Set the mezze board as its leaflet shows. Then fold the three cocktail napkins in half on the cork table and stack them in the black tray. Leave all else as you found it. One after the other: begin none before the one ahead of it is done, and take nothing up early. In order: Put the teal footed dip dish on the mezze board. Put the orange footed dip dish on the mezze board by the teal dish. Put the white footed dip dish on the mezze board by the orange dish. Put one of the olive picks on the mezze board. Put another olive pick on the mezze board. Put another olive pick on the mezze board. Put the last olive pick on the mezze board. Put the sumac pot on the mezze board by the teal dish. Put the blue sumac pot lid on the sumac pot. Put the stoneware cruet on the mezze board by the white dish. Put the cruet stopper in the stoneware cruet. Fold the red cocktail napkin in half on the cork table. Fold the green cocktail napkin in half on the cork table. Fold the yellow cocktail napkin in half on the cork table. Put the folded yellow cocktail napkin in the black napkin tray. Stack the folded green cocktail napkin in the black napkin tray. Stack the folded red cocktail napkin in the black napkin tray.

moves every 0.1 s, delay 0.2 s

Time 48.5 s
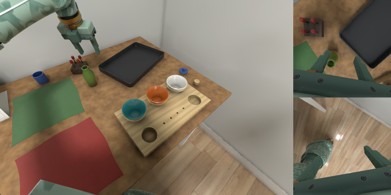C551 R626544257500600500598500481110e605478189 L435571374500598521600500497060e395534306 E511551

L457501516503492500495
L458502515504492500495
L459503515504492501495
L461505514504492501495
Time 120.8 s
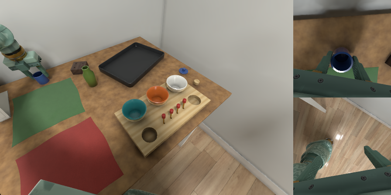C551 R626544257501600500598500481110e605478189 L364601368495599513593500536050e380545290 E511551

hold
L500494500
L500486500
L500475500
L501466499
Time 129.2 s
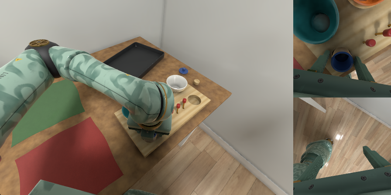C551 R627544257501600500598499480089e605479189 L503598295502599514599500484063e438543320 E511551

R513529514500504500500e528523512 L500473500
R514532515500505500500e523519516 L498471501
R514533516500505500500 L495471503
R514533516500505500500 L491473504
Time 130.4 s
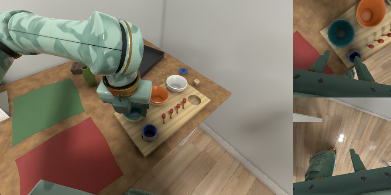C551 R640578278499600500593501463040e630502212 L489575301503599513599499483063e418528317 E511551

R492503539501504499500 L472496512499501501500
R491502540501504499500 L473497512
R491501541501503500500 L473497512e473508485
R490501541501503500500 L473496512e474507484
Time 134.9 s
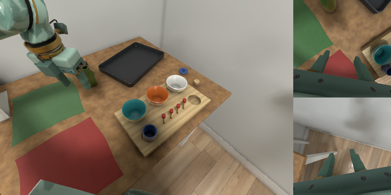C551 R662572319504588547593514465040e634515227 L443570322502600508598500480063e378533289 E511551

R466511506520488503500
R466509509517490504500e499548482
R474509510512494506500e497545492
R484512510506498507500e496542501
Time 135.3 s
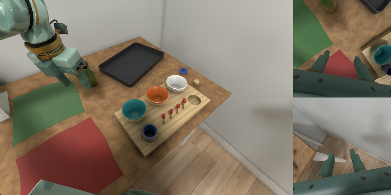C551 R651578319491571570597523489040e637532211 L443570322502600508598500480063e378533290 E511551

R493515508500501509500e496534510
R502520504493503510500e496528517
R505521504489505510500e497522522
R503520506487505509500e497516526
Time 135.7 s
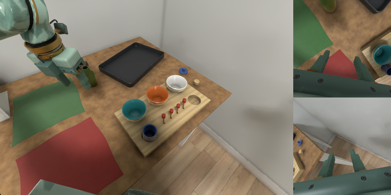C551 R645584322483565574594534492040e636549211 L443570322502600508598500480063e378533290 E511551

R500517507486504508500
R497512510486502506500
R494509511486501504500
R493503513486501502500e495498535
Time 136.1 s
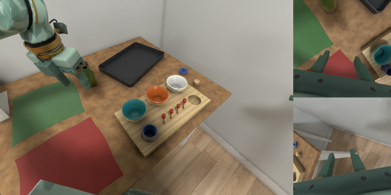C551 R646591324478574564588543481040e634557221 L443569322502600508598500480063e378533289 E511551

R493497513487501501500e495492535
R494492513487501499500e494489534
R495489512487501497500e493487534
R496486512488501495500e493484532
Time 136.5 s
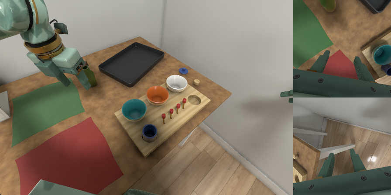C551 R644593330475585546586542470040e632557236 L443570322502600508598500480063e378533289 E511551

R496483511488501495500e491482531
R494484511488502494500e490481531
R489487512488503494500e487482531
R484491513487505494500e484483531
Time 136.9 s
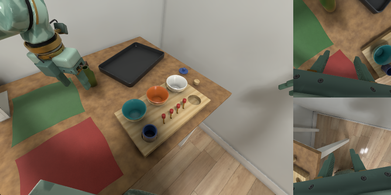C551 R642587335481593530587530462040e629551250 L443569322502600508598500480063e378533289 E511551

R481495512487506494500e483484531
R480499512489506494500e483487527
R481501510491506495500e484490523
R483501508492505495500e484492520
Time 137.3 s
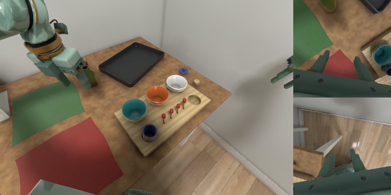C551 R635585340491599513586515451040e622543263 L443569322502600508598500480063e379533289 E511552

R486501506493504495500e485494516
R489501505495504496500e489495512
R492500503497503497500e493496507
hold
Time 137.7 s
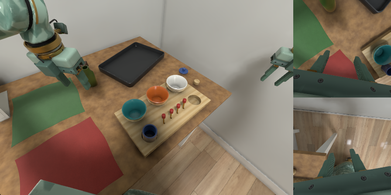C551 R628586344498600502583503444040e616540272 L443569322502600508598500480063e379533289 E511551

R498499500
R499499500500500500500
hold
hold
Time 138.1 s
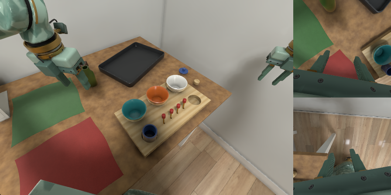C551 R626586344500600500582500443040e614539274 L443569322502600508598500480063e378533289 E511551

hold
B499494499
R500500499 B498485499
B497478500
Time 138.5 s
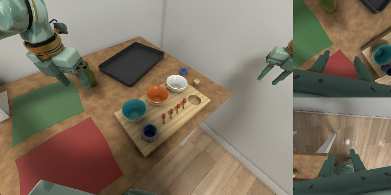C551 R626585345500600500582500443040e614539274 L443569322502600508598500480063e378533289 E511551

B497481500
B498491502
B499499512
B500502527
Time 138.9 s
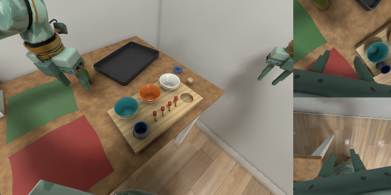C551 R626586345500600500582500443040e612539274 L443569322501600508598500480063e377533290 E511552

B500501542
B500500554
B500499564
B500500571
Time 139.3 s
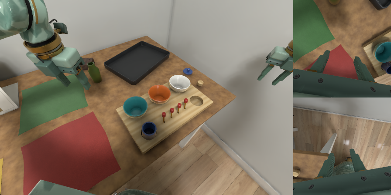C551 R626586344500600500582500443040e615539271 L443569322502600508598500480063e380533292 E511551

B500500574
B500500574
B500500569
B500500561
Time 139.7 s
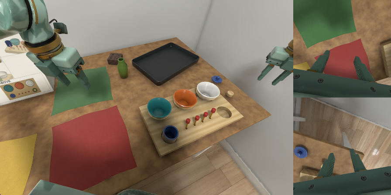C551 R626586344500600500582500443040e616539270 L443569322502600508598500480063e381533292 E511551

B500500550
B500500537
B500500521
hold
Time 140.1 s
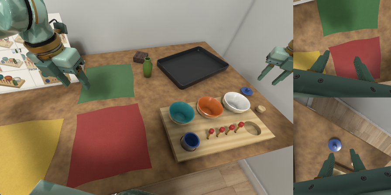C551 R626585344500600500582500443040e614539274 L443569322502600508598500480063e379533289 E511551

hold
hold
hold
hold
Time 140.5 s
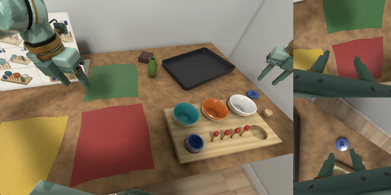C551 R626586344500600500582500443040e614539274 L443569322502600508598500480063e378533289 E511551

R500502499500500500490
R500505499
R500509500
R500512500
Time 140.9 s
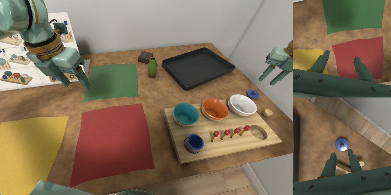C551 R626586344500600500582500443030e614539274 L443569322502600508598500480063e378533289 E511551

R500516499
R500518499
R501517500
R500515500
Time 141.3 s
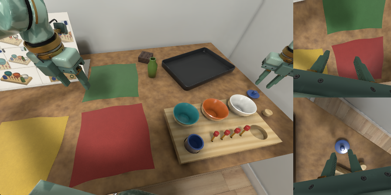C551 R626592344500600500582500443030e614541273 L443569322502600508598500480063e378533289 E511551

R500510500
R500507499
hold
hold
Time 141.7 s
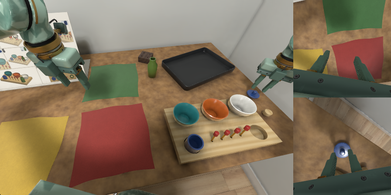C551 R626598345500600500582500443030e613545274 L443569322502600508598500480063e378533289 E511551

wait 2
R500500499
R500502499
R499505499
R499507499
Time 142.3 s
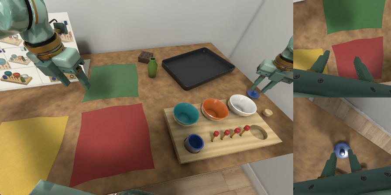C551 R626599344500600500582500443030e613545273 L443569322502600508598500480063e378533289 E511551

R499508499
R500508499
R500508499
R499507499
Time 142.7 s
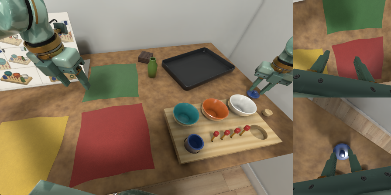C551 R626601344500600500582500443030e613546273 L443569322502600508598500480063e378533289 E511551

R499505499
R500503499
hold
hold
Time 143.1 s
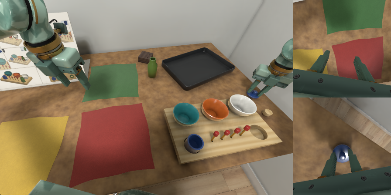C551 R626604344500600500582500443030e613548273 L443569322502600508598500480063e378533289 E511551

R500502499500500500495
hold
hold
R501502499499500500495
hold
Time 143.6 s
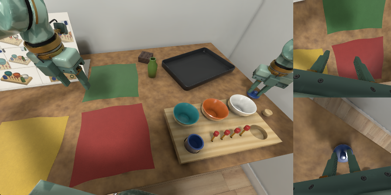C551 R626604344500600501582501443025e613548273 L443569322502600508598500480063e379533289 E511551

R501502499500500500495
hold
R500502499500500500495
hold
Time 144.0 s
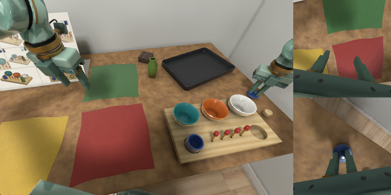C551 R626604344499600500582501443017e613548273 L443569322502600508598500480063e379533289 E511551

hold
R500502499499500499495
hold
hold
R501497499
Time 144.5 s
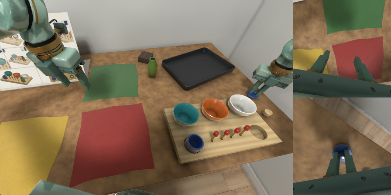C551 R626604344500600500582501442015e613548273 L443569322502600508598500480063e379533289 E511551

R501490499
R500477500
R499466500
R499458499
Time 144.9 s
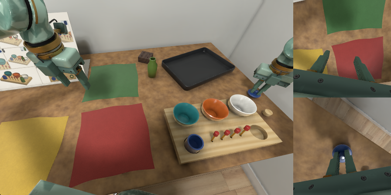C551 R626602344500600500582500442015e613547273 L443569322502600508598500480063e378533289 E511551

R498456498
R490458494500499501500
R481463488500497501500
R472475482500494500500
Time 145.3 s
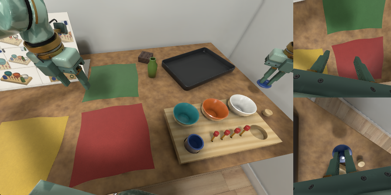C551 R625585344500600500582500443015e614540273 L443569322502600508598500480063e378533289 E511551

R465487478499492500500
R461495475499491501500
R460498475499491501500
R460499475499492501500
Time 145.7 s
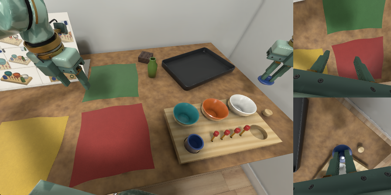C551 R613576336501600501587500450015e620536267 L443569322502600508598500480063e378533289 E511551

R459499475499492501500
R459499475499491501500
R460499474499491501500
R460498474499492501500
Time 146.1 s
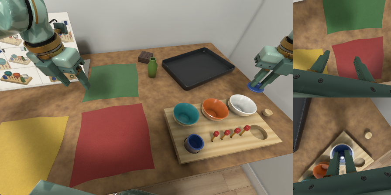C551 R597575326501600501592500461015e624535261 L443569322502600508598500480063e378533289 E511551

R461498474499492501500
R461499473499492501500
R461498473500492501500
R461498473500492501500
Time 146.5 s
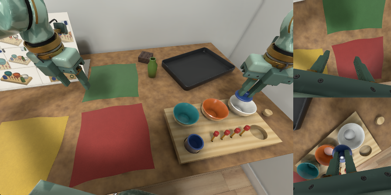C551 R581574316500600500596500473015e625534260 L443569322502600508598500480063e378533289 E511551

R461498472499491501500
R462498472499491501500
R463498472499492500500
R463498471499492500500
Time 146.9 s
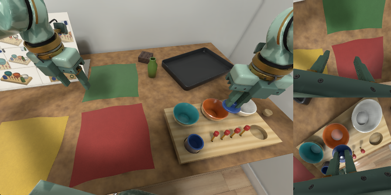C551 R565573305500600500599500485015e623531263 L443569322502600508598500480063e378533289 E511551

R463498471500491501500
R462498471500491501500
R464499472500492501500e479496521
R471507477499494501500
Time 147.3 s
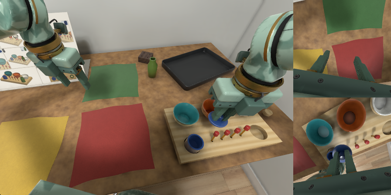C551 R550573293500600501600500497015e618528269 L443569322502600508598500480063e379533289 E511551

R480515483499495501500
R490518491
R496514497
R499508499
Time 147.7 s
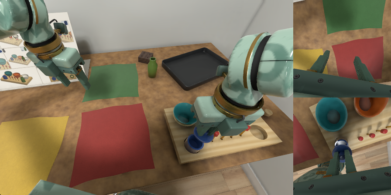C551 R539577284500600500600500505015e611528276 L443569322502600508598500480063e379533289 E511551

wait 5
R500500500
hold
hold
R500499500
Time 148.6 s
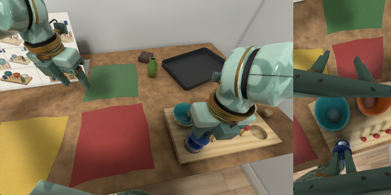C551 R538580284499600500600501505015e610531277 L443569322502600508598500480063e378533289 E511551

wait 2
R500501499
R500503499
R500505500
R500507500
R500509500
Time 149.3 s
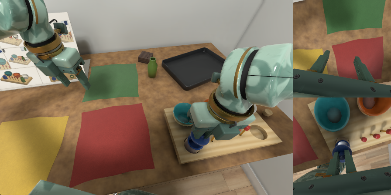C551 R538580284499600500600501505015e610532277 L443569322502600508598500480063e378533289 E511551

R501510500501500499500
R501509500
R501508500
R500506499
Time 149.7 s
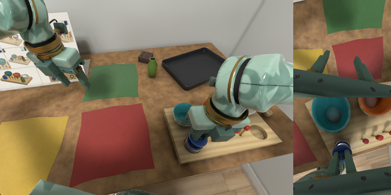C551 R539584285500600500600500505015e610535277 L443569322502600508598500480063e378533289 E511551

R500504499e500508500
R500503500
R500504500
R500505499
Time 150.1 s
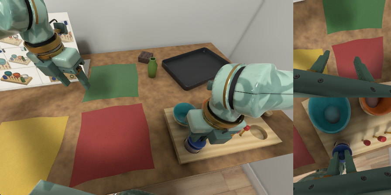C551 R539587285500600500600500505015e610537277 L443569322502600508598500480063e378533289 E511551

R500505499
R500504500
R500505500
R500505499
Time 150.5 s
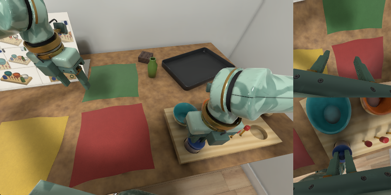C551 R539589285500600500600500505015e610539277 L443569322502600508598500480063e378533289 E511551

R500504499
hold
hold
R500503499
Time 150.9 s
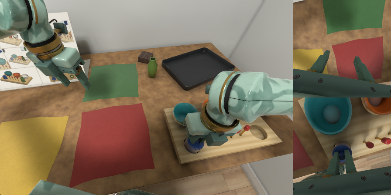C551 R539591285500600501600500505015e610541277 L443569322502600508598500480063e378533290 E511551

R500504499
R500505499
R500507499
R500508499
R500509499
R500510499
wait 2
R500505499
R500501499
R500500499
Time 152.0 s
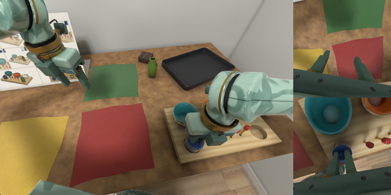C551 R539591285500600501600500505015e610541277 L443569322502600508598500480063e379533290 E511551

hold
hold
hold
R500500499500500500516
hold
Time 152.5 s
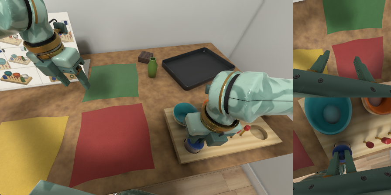C551 R539590285500600501600500505015e610540277 L443569322502600508598500480063e378533289 E511551

hold
hold
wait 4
R500494500
R500487500
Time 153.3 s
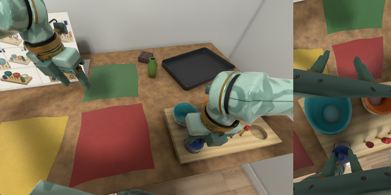C551 R539591285500600501600500505031e610540277 L443569322502600508598500480063e378533289 E511551

R500477500
R500470502e499477501
R497466509501499500500e495477503
R494468515502499500500
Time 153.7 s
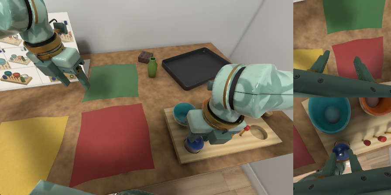C551 R539585285500600501600500505031e610536277 L443569322502600508598500480063e378533289 E511551

R495480512
R498493505
hold
hold
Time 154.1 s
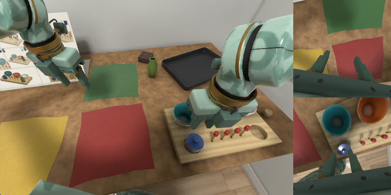C551 R537573289500600503600500506031e608527278 L443569322502600508598500480063e379533289 E511551

R494498517505498501540
R489495535509496502540
R486495543510495501530
R485496544510496501500e485511512
